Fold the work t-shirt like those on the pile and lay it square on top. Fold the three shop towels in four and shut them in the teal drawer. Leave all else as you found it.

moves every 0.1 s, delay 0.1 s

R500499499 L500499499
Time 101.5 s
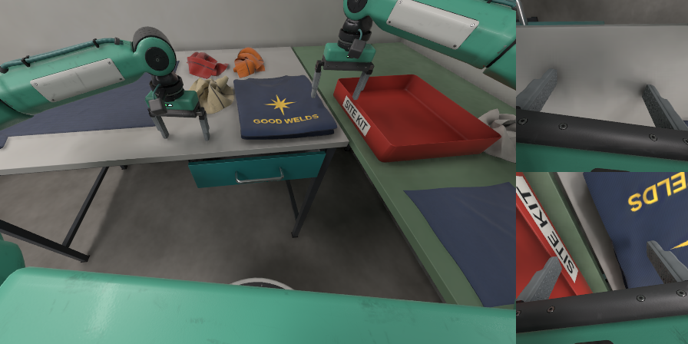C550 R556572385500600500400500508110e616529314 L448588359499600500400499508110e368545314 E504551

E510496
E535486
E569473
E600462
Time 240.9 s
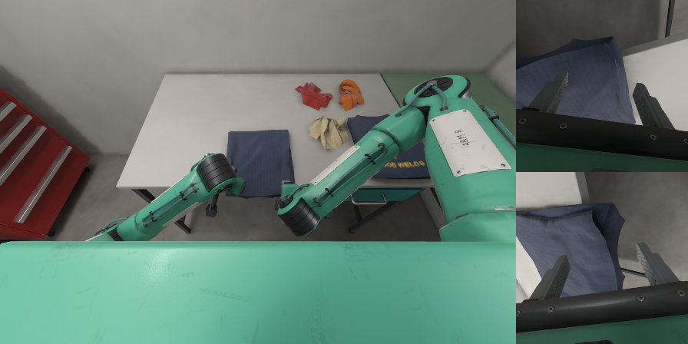C557 R523648322500581559500559419086e594565334 L476643330499593536411483542084e404639278 E500558

R501502493507500500500 L499499492507513507500
R500503494508500500500 L499500491508514508500
R500503495508500500500 L500502490509513509500
R501503495508500500500 L500503490509513509500
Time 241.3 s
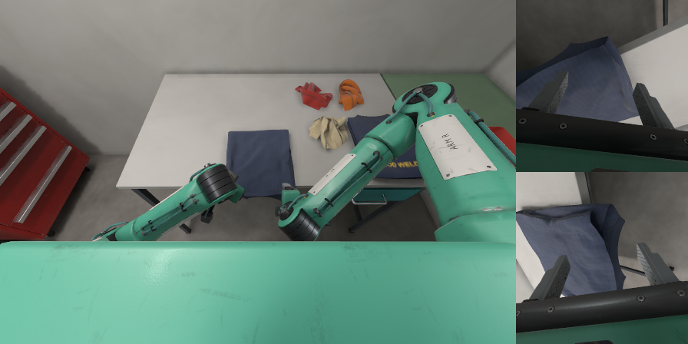C557 R523649320500575566500566425086e591570335 L476643328497589545421470553084e401638277 E500558

R501503495508500500500 L500503490509513509500
R500504496509500500500 L500504489509513509500
R500504496509500500500 L501506489509514510500
R501504496508500500500 L500506489508513510500
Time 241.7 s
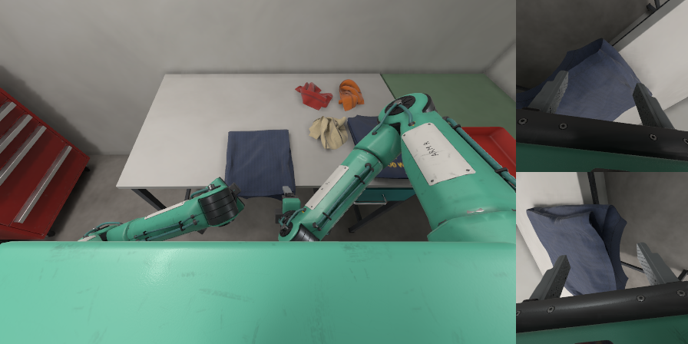C557 R524651319500567574500574433086e586577335 L476644324495582557438453562084e394635277 E500558

R501504496508500500500e496519495 L501506489508513509500
R500505496508500500500e500523493 L501507490509513509500
R499505496508500501500e506527489 L502507491509513509500
R499505496508500501500e519536481 L501507492509513509500
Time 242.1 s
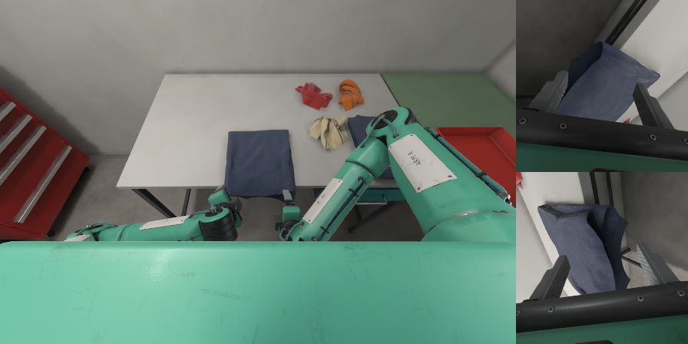C557 R524653317500557582500582443086e583585333 L476647320496573568458437565084e389632277 E500558

R499506496507500501500e533546469 L501508493510511509500
R500506496508500501500e543552457 L501509493513508509500
R503505498509500500500e537545456 L501509494515505509500
R504505499509500499500e521528470 L500510494515504508500
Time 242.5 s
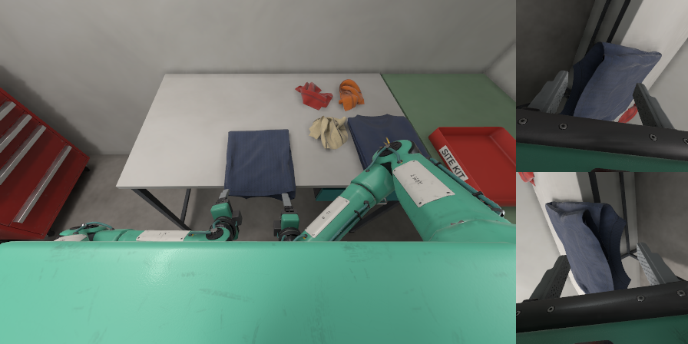C557 R523656316499548588499588452086e595604320 L476651317499561579478422559084e386630277 E500558

R501505499507500499500e508515484 L500510495513504507500
R499504499506500500500e502510490 L499509496511504506500
R500504499506500501500e502509491 L500509497511504506500
R500504499505499500500e503508492 L501508497510503505500
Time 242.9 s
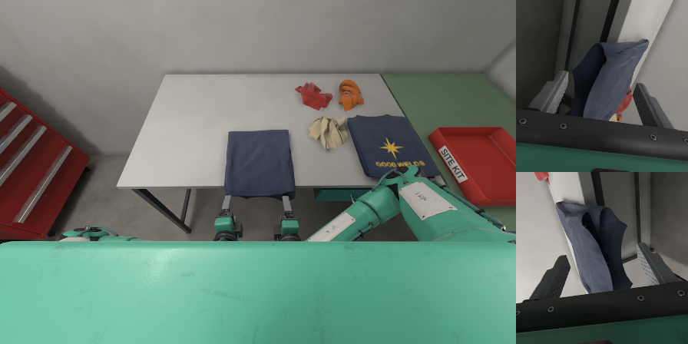C557 R524658316500538592500592462086e600613311 L476656315498544590491410543084e385631275 E500558

R500503498504499500500e503508491 L501507497508502504500
R500502499503500500500e504507491 L500506497506502504500
R500502499503500500500e503505493 L500504498504502503500
Re502503497
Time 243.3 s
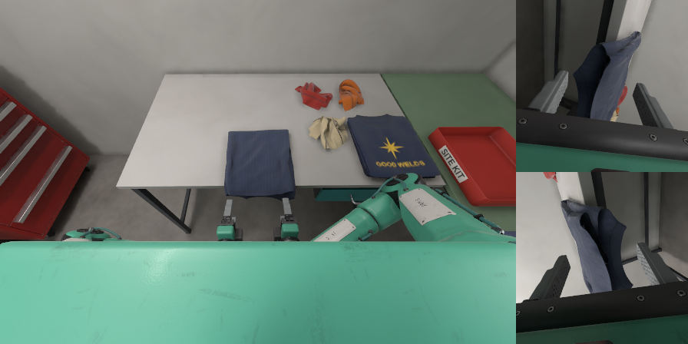C557 R524660316500533595500595467086e601617307 L476659314499532595499405532084e386631275 E500558

hold
hold
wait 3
L500500500
R500499500
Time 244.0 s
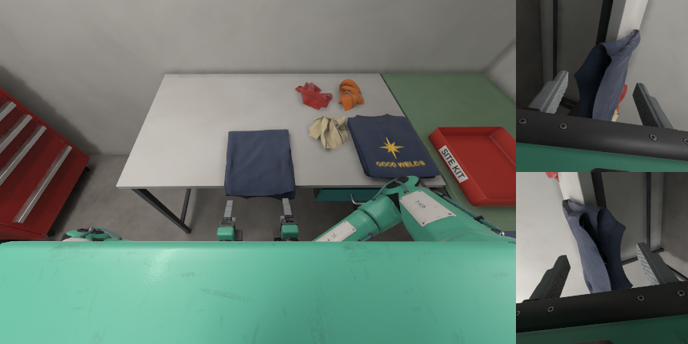C557 R524660316500531595500595469086e602617306 L476659314500531595500405531084e386631275 E500558

hold
L500500499
hold
L500500499501500500503
R502502499502500500500 L499501500502500500500
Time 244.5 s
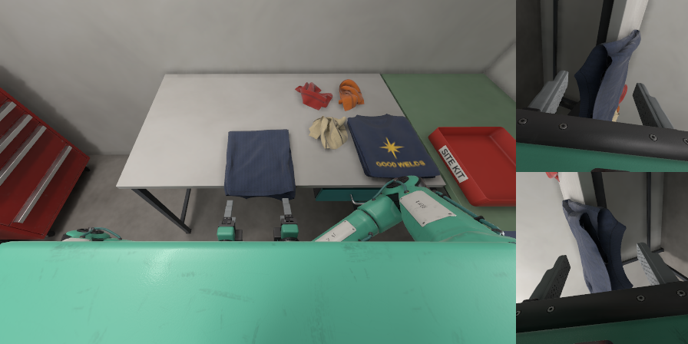C557 R524660316500531595500595469086e602617306 L476659314500531595500405531084e386631275 E500558

R505504499504500500508e506504492 L498502501504500500507
R507506501506500500500e509506488 L497503503506500500500
R508507503508500500513e509506488 L497504504507500500506
R507507506509500500500e507505490 L497505507508500500500
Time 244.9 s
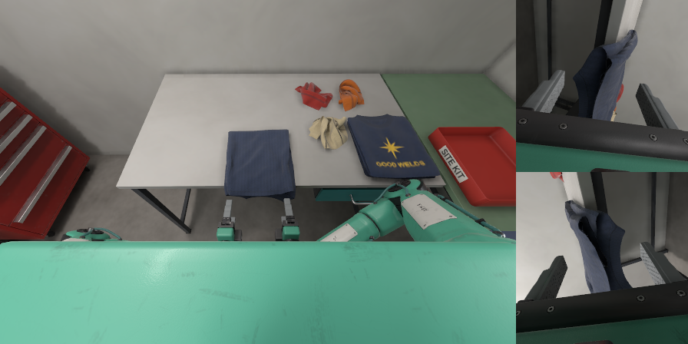C557 R526662316500526597500597474094e604619304 L475661315500525597500403525092e385631275 E500558

R506506508509500500503e506504491 L497504510508499500504
R505503511508500500500e508503491 L497502512508499500500
R504502514507500500500e510504489 L497501514507500500500
R503501518505500500500e511503489 L497501517505500500500
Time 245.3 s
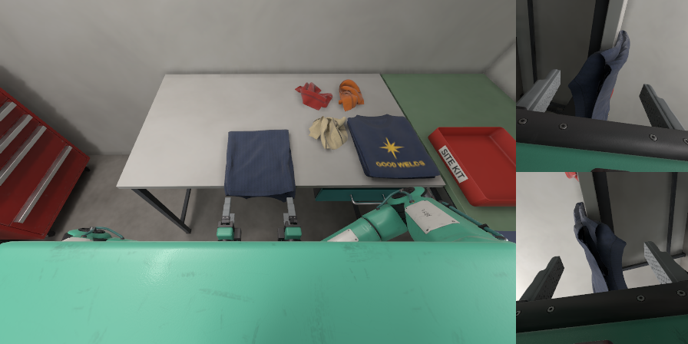C557 R528665320500513599500599487104e607621299 L474663320499514599500401514102e386631275 E500558

R502501521503500500500e511501490 L498501520504500500500
R501500523502500500500e510500491 L499500521
R500499523e508500492 L499500522502500500500
R501499523e506498498 L500499522
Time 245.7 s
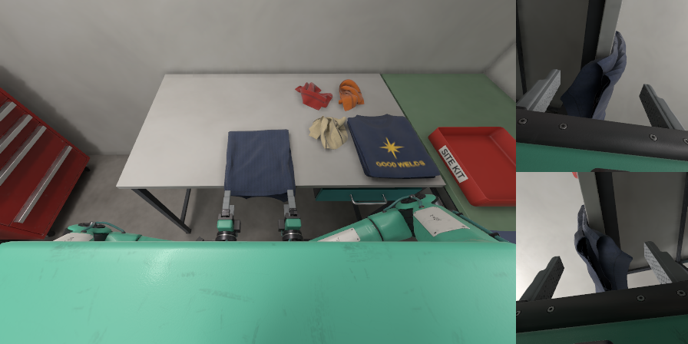C557 R529665329500508600500600492104e611622295 L473663328499508600500400508102e386630279 E500558

R501498522e503495505 L500499521
R499497519 L500499518
R499498514 L500499513
R499499508 L500499506
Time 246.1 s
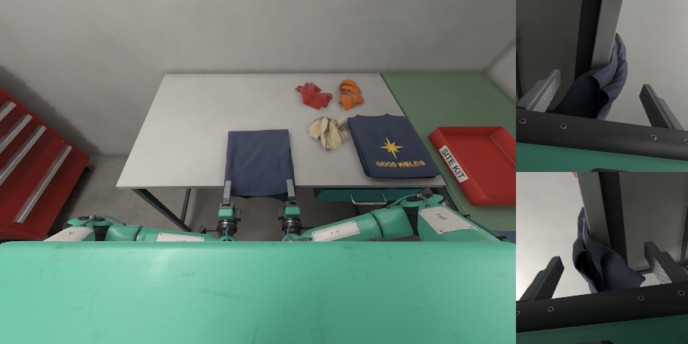C557 R529665339500508600500600492104e612620295 L473663337499506600500400506102e387628282 E500558

R500499502501500500500
hold
hold
R500498499500499500488 L500498500500500501490
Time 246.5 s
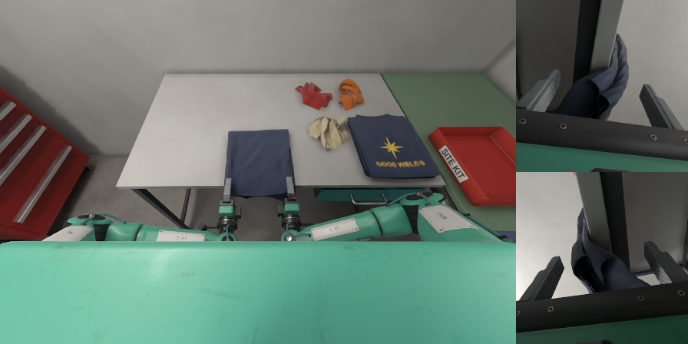C557 R529665341500507600500600493104e612620296 L473663339499506600500400506102e387628283 E500558

R499496499500499500477 L500497499499500501478
R499496498 L500496499
R500496498500500500488 L500497498500500500488
R500497498 L500497498
